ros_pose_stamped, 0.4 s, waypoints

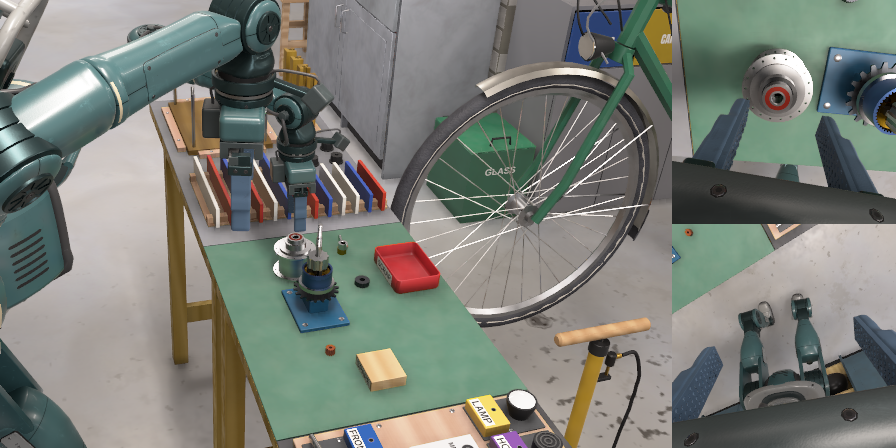R 402 -109 416, 0 0 -100, 0 -100 0, 110. L 485 327 128, 4 -1 -100, 16 -99 2, 57. Base. Camera 430 -971 904, 8 85 -52, 100 -6 7
right_pose: {position: {x: 0.4021, y: -0.1086, z: 0.4159}, orientation: {x: -1.000, y: 0.001, z: 0.000, w: 0.000}}
right_gripper: {position: 0.1100}
left_pose: {position: {x: 0.4848, y: 0.3275, z: 0.1278}, orientation: {x: 0.997, y: 0.080, z: 0.020, w: 0.006}}
left_gripper: {position: 0.0567}
base: {forward: 0.0000, left: 0.0000, turn_left: 0.000}

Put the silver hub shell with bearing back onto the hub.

right_pose: {position: {x: 0.4019, y: -0.1089, z: 0.4156}, orientation: {x: -1.000, y: 0.001, z: 0.000, w: 0.000}}
left_pose: {position: {x: 0.4856, y: 0.3328, z: 0.1038}, orientation: {x: 0.997, y: 0.080, z: -0.001, w: 0.005}}
left_gripper: {position: 0.0546}
base: {forward: -0.0002, left: 0.0000, turn_left: 0.000}
